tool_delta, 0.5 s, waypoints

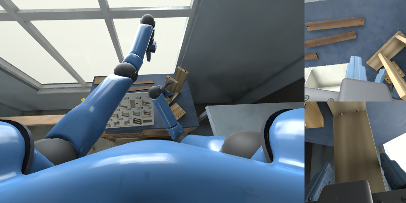R 120 653 436, 47 72 51, -74 0 67, 94. L -23 502 615, 0 100 0, 97 0 -24, 0. Base. Head -2 62. Camera 1677, 0 88 47, 100 0 0

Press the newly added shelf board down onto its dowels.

R501501477 L500500500500500500501 B500500500
